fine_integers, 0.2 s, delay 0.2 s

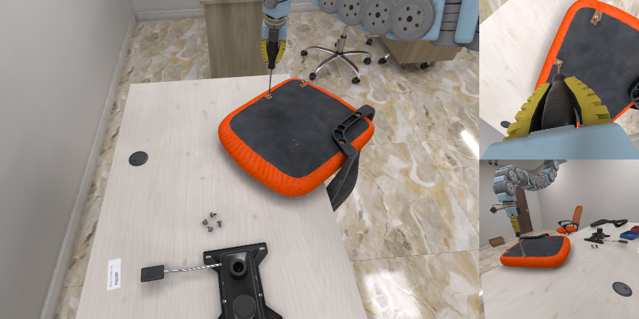R 791 93 246, 0 0 -100, -56 -83 -1, 17. Base. Camera -20 592 854, 57 -25 -78, -43 -90 -2
79122,9283,24633,-29989,9178,-28,1737,0,0,0

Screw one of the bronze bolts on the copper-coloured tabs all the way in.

79139,9195,24268,-27539,15107,-52,434,-4,-10,-3
